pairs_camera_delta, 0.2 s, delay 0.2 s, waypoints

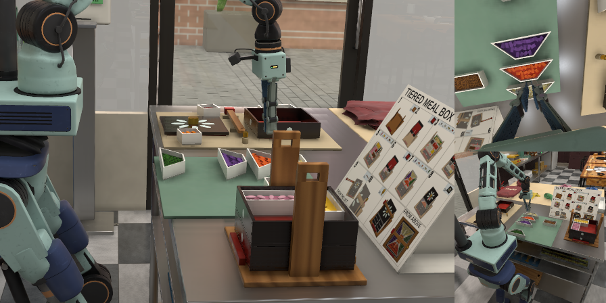R 105 -66 1859, 4 96 29, -23 -28 93, 11. Base. Camera 578, 5 -96 -28

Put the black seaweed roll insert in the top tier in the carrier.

position x=+19 y=-23 z=+118 rotation rx=+0.9 ry=-0.8 rz=-1.9 | base forward=+0 left=+0 turn_left=+0.0
